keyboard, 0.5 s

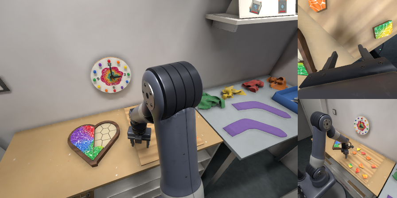R -45 638 404, 0 100 -1, 99 0 -11, 68. Base. Camera 709, 0 63 78, 100 0 0

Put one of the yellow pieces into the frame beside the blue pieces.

> d104 f5 w5 q7 j1
